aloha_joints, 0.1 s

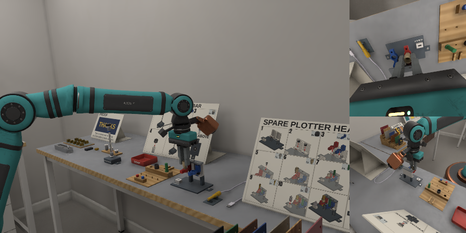R joints 10 18 82 1 80 -27, 826 -134 103, 1 1 -100, -29 96 0, 18. Camera 286 -1141 491, 45 88 -18, 88 -46 -8
[0.176, 0.306, 1.425, 0.011, 1.395, -0.467, 0.16]

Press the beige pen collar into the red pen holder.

[0.176, 0.303, 1.438, 0.013, 1.376, -0.467, 0.00]
